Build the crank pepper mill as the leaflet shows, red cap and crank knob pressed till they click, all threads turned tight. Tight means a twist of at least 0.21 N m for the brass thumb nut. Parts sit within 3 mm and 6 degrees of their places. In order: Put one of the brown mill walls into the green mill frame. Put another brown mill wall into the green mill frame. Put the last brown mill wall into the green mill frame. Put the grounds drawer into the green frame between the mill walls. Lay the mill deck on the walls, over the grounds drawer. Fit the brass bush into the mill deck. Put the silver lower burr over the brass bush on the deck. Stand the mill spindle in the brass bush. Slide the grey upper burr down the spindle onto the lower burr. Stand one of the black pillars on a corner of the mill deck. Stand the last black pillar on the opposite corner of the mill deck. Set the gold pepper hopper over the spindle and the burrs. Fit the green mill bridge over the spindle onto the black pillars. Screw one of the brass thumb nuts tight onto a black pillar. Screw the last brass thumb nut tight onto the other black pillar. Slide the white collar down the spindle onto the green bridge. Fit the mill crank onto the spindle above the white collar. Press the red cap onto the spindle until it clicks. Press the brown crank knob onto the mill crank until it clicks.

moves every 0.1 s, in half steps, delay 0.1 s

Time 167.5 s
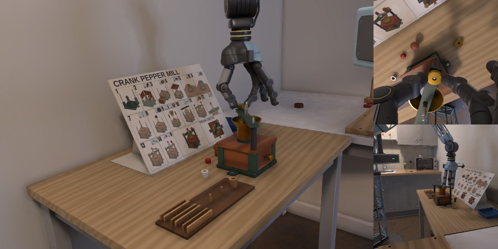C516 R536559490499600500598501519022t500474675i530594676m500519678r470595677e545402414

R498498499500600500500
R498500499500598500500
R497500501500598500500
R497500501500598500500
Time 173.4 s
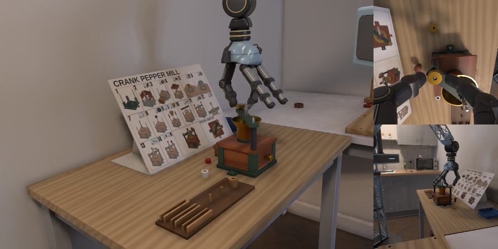C516 R536558489499600500569500427032t500471676i530624657m500526678r470625657e613412451

hold
hold
hold
hold
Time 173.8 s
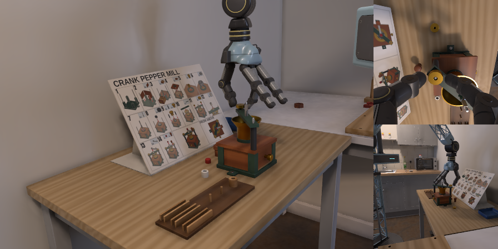C516 R535558490499600500569500427032t500471676i530624657m500526678r470625657e613412451

R501502498
hold
hold
hold
R502498501500504500500t500503500m500497500
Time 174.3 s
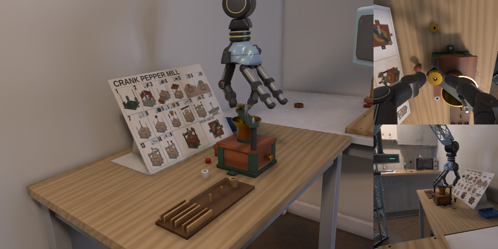C516 R535559489499600500568500427032t500471676i530624657m500526678r470625657e613412451

R502498501500510500500t500506500m500495500
R500498500500524500500m500495500
R498498499500542500500t500502500m500499500
R498498499500566500500t500503498m500496498r500499501
